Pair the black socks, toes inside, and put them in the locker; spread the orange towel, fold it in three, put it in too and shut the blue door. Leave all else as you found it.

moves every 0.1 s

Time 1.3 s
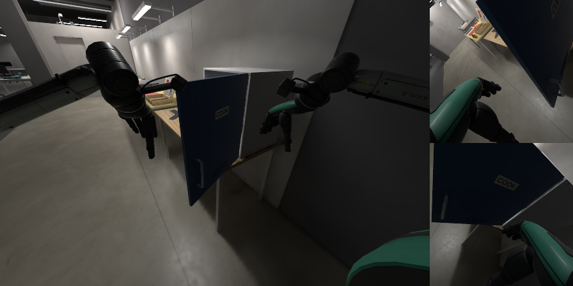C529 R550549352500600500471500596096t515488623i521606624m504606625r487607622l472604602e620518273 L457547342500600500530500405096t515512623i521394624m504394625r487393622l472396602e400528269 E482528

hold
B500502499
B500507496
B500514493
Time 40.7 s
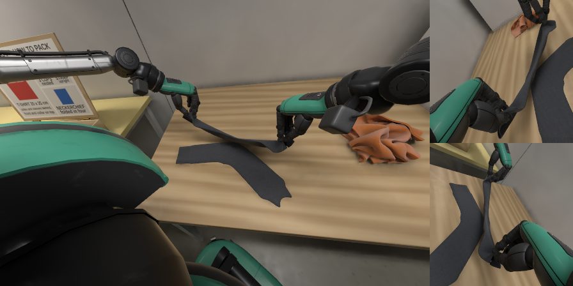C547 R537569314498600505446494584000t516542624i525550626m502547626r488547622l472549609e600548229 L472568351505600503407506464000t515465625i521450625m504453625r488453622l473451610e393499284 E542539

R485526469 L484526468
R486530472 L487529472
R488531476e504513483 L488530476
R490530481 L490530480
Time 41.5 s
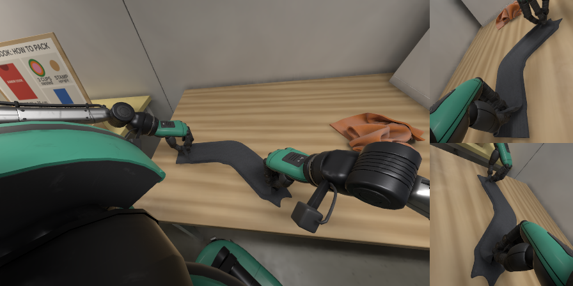C547 R528591297498600504446495584000t516542624i525550626m502547626r488547622l472549609e602560216 L463591334505600502407506464000t515465625i521450625m504453625r488453622l473451610e390501274 E542539

hold
hold
hold
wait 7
Rt502528487m503492496r500501500l500501500 Lt503471487i498517492m501507496l499499500
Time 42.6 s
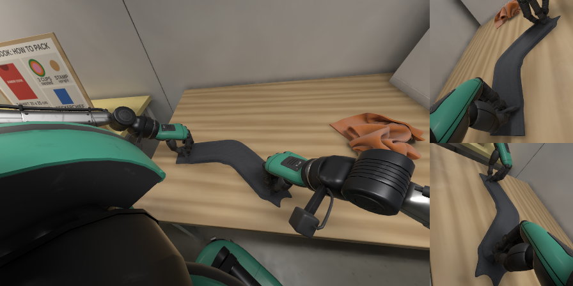C547 R528593296498600504446495584000t516542624i525550626m502547626r488547622l472549609e601560215 L463593333505600502407505464000t515465625i521450625m504453625r488453622l473451610e390501275 E542539

R500499500t501513494i496495498m501503499r499511502l496509502 L500499500t501485494i500504498m500495500r499491501l497491502
Rt499484501i497518502m500524502r498527502l497523503 L500498500t500511500i500480502m499472503r498473503l497473503
R501498499t499468500i498534500m499538501r499537501l500534501 L500498500500501500500t500527500i500469500m500461501r499462501l500465500
R502496497501500501500t500462500i498531499m501532500r500525499l502527499 L498497500500507500500t500533500i499468499m500469499r500474499l502472498
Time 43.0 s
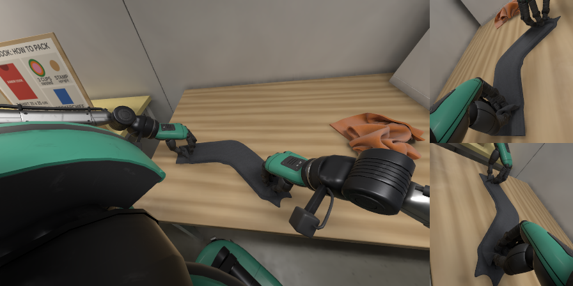C547 R528593296498600504446495584006t515538624i522558627m503560627r486564624l468564612e602560215 L463592333505600502407505464010t515465624i522442627m503438628r486437624l469434613e390501274 E542539

R504495494t500475499i499518498m501515498r502511498l502515498 L495495501500514499500t500523500i499483499m501486498r502489498l503486497
R504494493501500501500t499491499i499508499m501506498r501506498l503507498 L493494502500519499500t499509499i500491499m500496498r501494498l501492498
R504494493502500501500l502505498 L493494502500519499500t499501500l500493498
R504495493r500504499 L494495502500519499500r500496499l500496499
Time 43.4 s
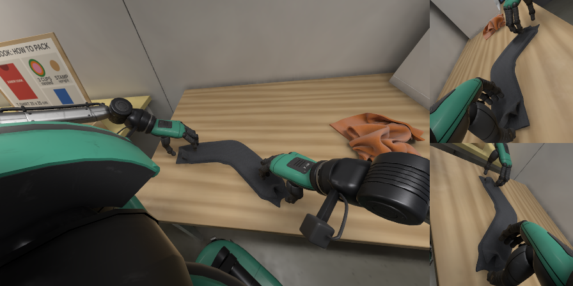C547 R529590294496600506446492584063t515507624i521585626m504585626r487586622l472586610e603559212 L461590334507600501401507487063t515493624i521415626m504414625r487415622l472413610e387509274 E542539

R505497493501500501500l500504499 L494496501500517499500m500499500l500498499
R503498496 L496498501500511499500
hold
Rl500501500 Ll499496499
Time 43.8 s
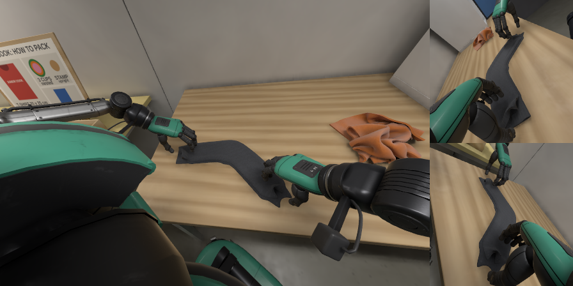C547 R531589292495600508446491584064t514507624i521586626m504586625r487587621l472590609e604559209 L459589334508600500400508504064t515493624i521414625m504414625r487413622l473414610e386512276 E542539

Ll499496499
R499500501t501504500i500499500m500497500r500497500l500498500 Ll499496499
R493501510498500498500t501506500i500493500m500495500r500495500l500493500 Ll500499500
R488502518495500497500i500491500m500495500r500495500l500496500 Ll500501500
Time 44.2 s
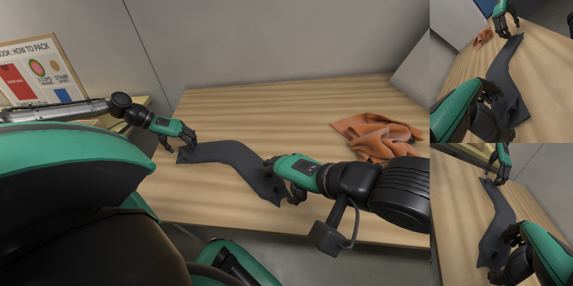C547 R530589293495600507446491584061t515509624i521585626m504585625r487585621l473588609e603559211 L459589334508600500400508503064t515493624i521414625m504414625r487413622l472410609e386512276 E542539

R489501516496500497500t500505501i500496500m500495500r500495500l500496500
Rt500501501m500499500r500495500l500496500
Rt500508499i500497499m500497499
Rt500501500i500498500m500497500r500498500l500499500
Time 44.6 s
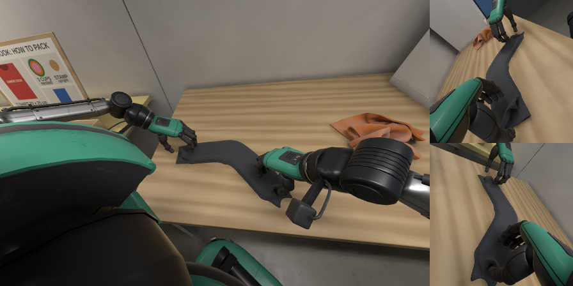C547 R527590297499600503446497584050t515515625i521579626m504580625r487578621l473581609e601559218 L459589334508600500400508503064t515493624i521414625m504414625r487413622l472411609e386512276 E542539

Rt500504499i500496499l500499500
Rt500499500i500501500
R500503500i500501500 L500503500
R500509500i500501500 L500508500
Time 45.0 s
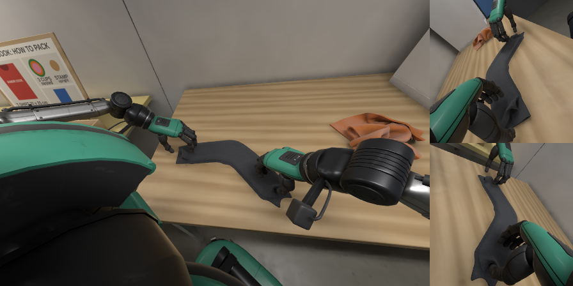C547 R527590297499600503446497584045t515517624i521577625m504577625r487578621l473580609e601559218 L459589334508600500400508503064t515493624i521414625m504414625r487413622l472411609e386512276 E542539

R500513500 L500512499
R500512500 L500513499
R500508500 L500509500
R500504500
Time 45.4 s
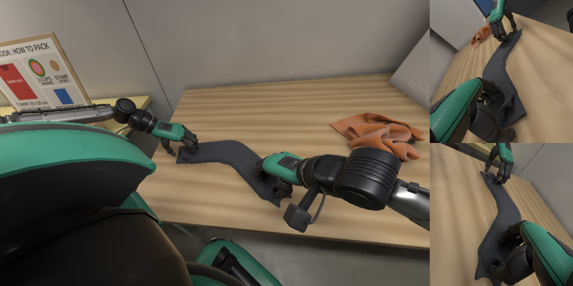C547 R527595298499600503446497584045t515517624i521577625m504577625r487578621l473580609e600561217 L459594334508600500400508503064t515493624i521414625m504414625r487413622l472411609e386513278 E542539

hold
L499502500
hold
R500501500
R500503500 L500502500
Lt500501501
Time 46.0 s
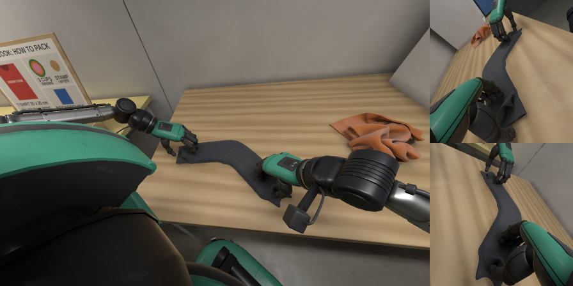C547 R527596298499600503446496584045t515517624i521577625m504577625r487578621l473580609e600562217 L459594335507600500400507503064t515492624i521414625m504414625r487413622l472411609e386513279 E542539

hold
Rm499500500
Lt501501500
Rt499499501i500500501
Rt500504500i500496500m500495500r500495500l500496500 Lt500498500i500505500m500505500r500505500l500506500
Lt500497500
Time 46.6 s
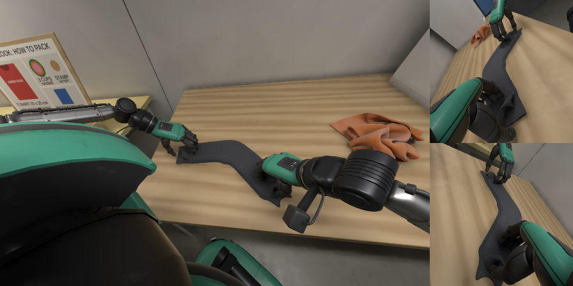C547 R527595298499600503446497584044t515517625i521576626m504577625r487577621l473579609e600562217 L459594335507600500400507503063t515492625i521415625m504414625r487414622l472413609e386513279 E542539

Rt500505500i500494500m500495500r500495500l500496500 L500501500i500505500m500505500r500505500l500505500
Rm500495500r500495500l500496500 Lt500497500i500505500m500505500r500505500l500505500
Rt500504500i500496500m500495500r500495500l500495500 Lt500496500i500505500m500505500r500505500l500505500
Rt500505500i500494500m500495500r500495500 Li500505500m500505500r500505500l500505500
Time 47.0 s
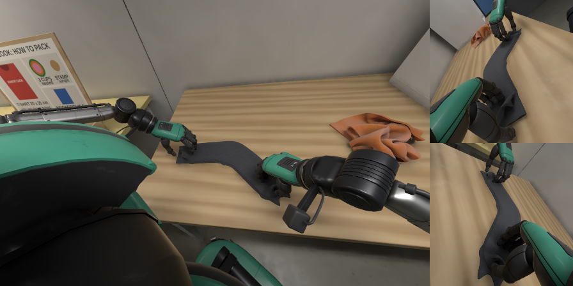C547 R527595298499600503446497584035t515521625i521571626m504571625r487570622l473573609e600561217 L459594335507600500400507503055t515492625i521421625m504421625r487421622l472420609e386513279 E542539

Rt500505500i500494500m500495500r500495500l500495500 Lt500496500i500505500m500505500r500505500l500505500
Rt500505500i500495500m500495500r500495500l500495500 Lt500496500i500505500m500505500r500505500l500505500
Rt500505500i500494500m500495500r500495500l500495500 Lt500495500i500505500m500505500r500505500l500505500
Rt500505500i500494500m500495500r500495500l500495500 Lt500494500i500505500m500505500r500505500l500505500
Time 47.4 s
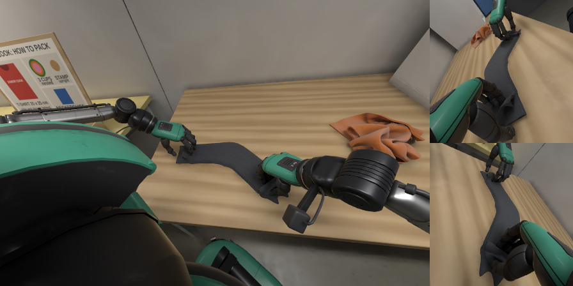C547 R527595298499600503446496584024t515527625i521565626m504566625r487563622l472567609e600562217 L459594335507600500400507503047t515490625i521428626m504427625r487428622l472427609e386513279 E542539

Rt500505500i500494500m500494500r500495500l500495500 Li500505500m500505500r500505500l500505500
Rt500505500i500493500m500494500r500495500l500495500 Lt500494500i500506500m500505500r500505500l500505500
Rt500505500i500493500m500494500r500495500l500495500 Lt500493500i500506500m500506500r500505500l500505500
Rt500506500i500492500m500494500r500495500l500494500 Lt500493500i500506500m500506500r500505500l500505500
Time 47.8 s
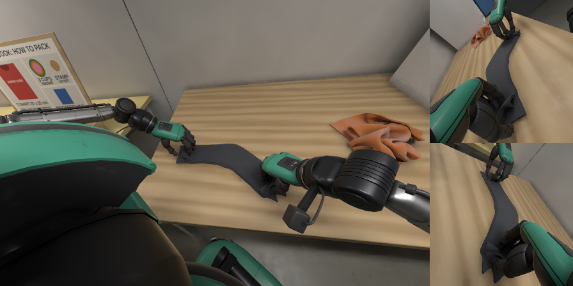C547 R527595298498600504446496584012t515532625i521558626m504560626r487557622l472560609e600562217 L459594335508600500400508503036t515485625i521434626m504433626r487434622l472433609e386513279 E542539

Rt500506500i500492499m500494500r500495500l500494500 Lt500493500i500506500m500506500r500505500l501505500
Rt500506499i500491498m500494499r500495500l500494500 Lt500493500i500506500m500506500r500505500l501505500
Rt500506499i500491498m500493499r500495500l500494500 Lt500493500i500507500m500506500r500505500l500505500
Rt500507499i500494498m500494499r500494500l500494500 Lt500492499i500507499m500506499r500505500l500505500
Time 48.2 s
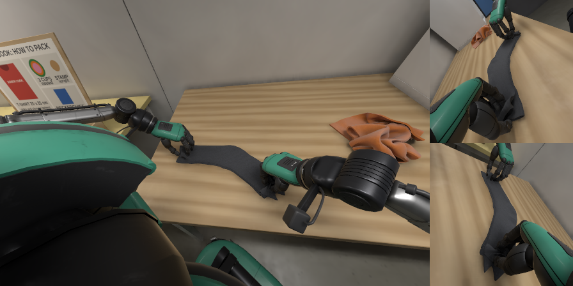C547 R527595298498600504446496584004t515535625i521553626m504555626r487552622l472553610e600562217 L459594335508600500400508503023t515477625i521439626m504438626r487440622l472439609e386513279 E542539

Rt500502499i500497499m500499499r500495500 Lt500493499i500508499m500507499r500505500l500505500
Rt501514496i499491497m501496498l501497500 Lt500493500i500508499m500507499r500505500l500505500
Rt502524490i498485494m501493496 Lr500505500l500505500
Rt503532486i498481492m501490496 Lt500495500i499507499m500506499r500505500l500505500
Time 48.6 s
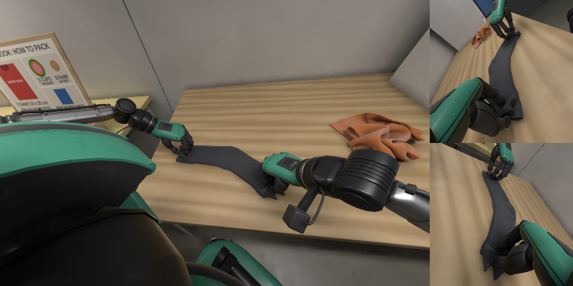C547 R527595298498600504446496584002t515537625i520553626m504554625r487548622l473549610e600562217 L459594335508600500400508503010t515470625i522446626m504444626r487446622l472446609e386513279 E542539

Lt500494500i499507499m500506500r500506500l500505500
Lt500493500i499507499m500506500r500506500l500505500
Lt500493500m500506500
R501503500 Lt500492499m500501499
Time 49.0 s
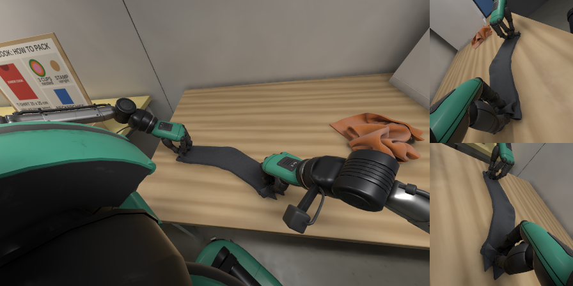C547 R527595298498600504446496584001t515537625i520553626m505554626r487548622l473549610e600562217 L459594335508600500400508503002t514467625i521450625m503449626r487452622l472451609e386513279 E542539

Rr500499499 Lt501491499i500502499
Lt502485496i499507498m501505498
Lt503476491i499513495m501509497
Lt504468485i498518492m501511495
R500503501
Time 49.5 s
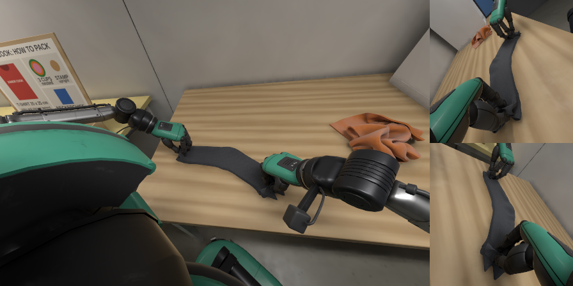C547 R527595298498600503446496584001t515537625i520553626m505554626r487548621l473549610e600561217 L459594335508600500400508503000t515464625i522449626m504450625r487453622l472451609e386513279 E542539

R500503502500501501500i499480492 L501502500t503468486m501510496
R499503503 L502502500m501509496
R499503503 L503502500500500499500
R498503503501500500500 L503503500
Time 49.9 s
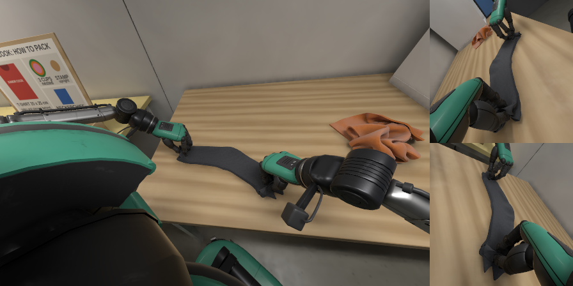C547 R527595299498600504446495584001t516537625i522552626m505554625r487548621l473549610e600562217 L460594335509600500400509503000t515464625i522449626m503451625r487453622l472451609e386514279 E542539

R498503503 L504502500
R498503503501500501500 L504502500
R498503504t503531486m500491496 L504503500499500499500
R499503504 L504503500
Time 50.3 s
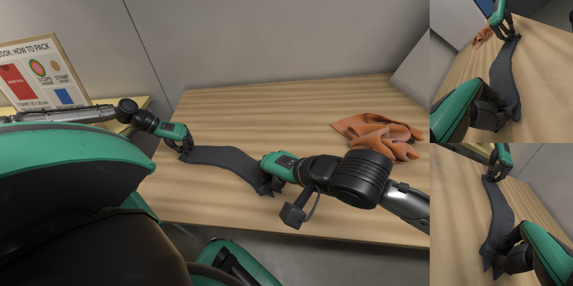C547 R526595300497600506446494584001t516537625i522552626m504553625r487547621l473549610e599562218 L462594335510600500401510503000t515463625i522449626m503452625r487453622l472451609e386514280 E542539

R498503504 L504503500500500499500
R498503504 L504503500500500499500i497519491
R498503504 L504503500
R498503504 L504503500
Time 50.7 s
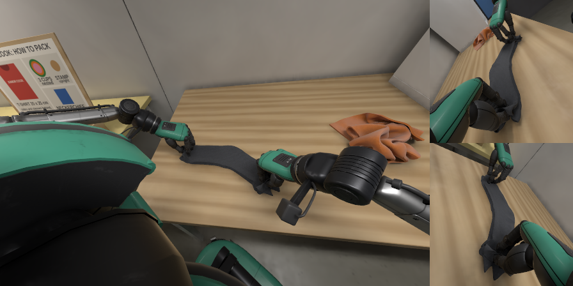C547 R525595301497600506446494584001t516537625i522552626m504553625r487547621l473549610e599563219 L463594335511599500401511503000t515463625i523449626m503452625r487453622l472451609e386514280 E542539

R498503504 L505503500
R499503503 L505503500
R499503503 L504503500
R499503503 L504503500
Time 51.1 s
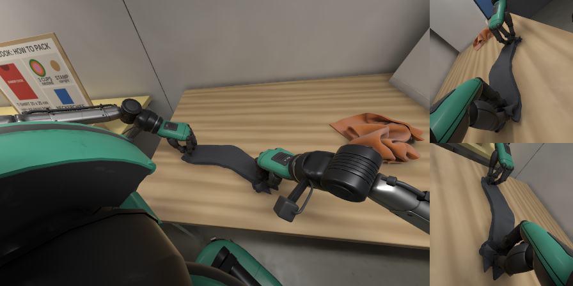C547 R524595302497600506446494584001t516537625i522552626m504553625r487547621l473549610e598563220 L464594335511599500401511503000t516463625i523449626m503452625r487453622l472451609e387514281 E542539

L504504500
L504504500
L504504500
L505504500
